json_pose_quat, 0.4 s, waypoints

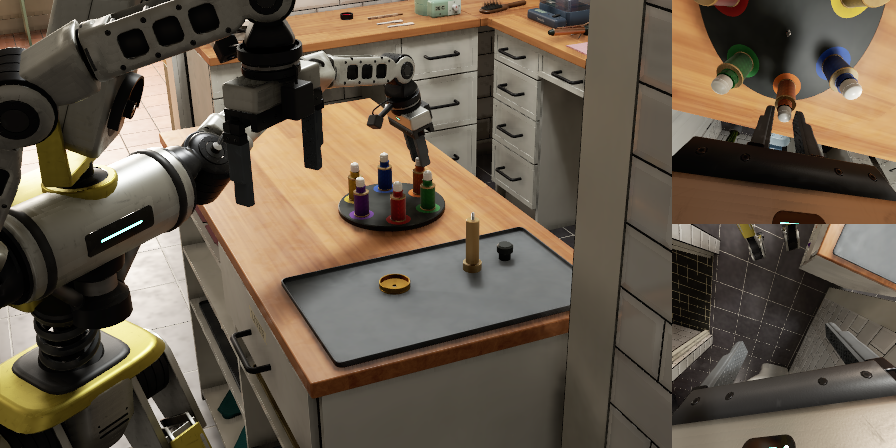R 404 5 432, 0 0 -100, 0 100 0, 110. L 58 840 94, 12 23 -97, -88 47 0, 27. Base. Camera 1071 -747 848, -56 71 -43, 80 60 -5
{"right": {"position": [0.404, 0.005, 0.432], "rotation": [0.000, 0.000, -1.000, 0.000], "gripper": 0.110}, "left": {"position": [0.058, 0.840, 0.094], "rotation": [0.111, -0.508, 0.851, 0.066], "gripper": 0.027}, "base": [0.000, 0.000, 0.000]}

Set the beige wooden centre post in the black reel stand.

{"left": {"position": [0.082, 0.818, 0.134], "rotation": [0.097, -0.545, 0.831, 0.063]}}
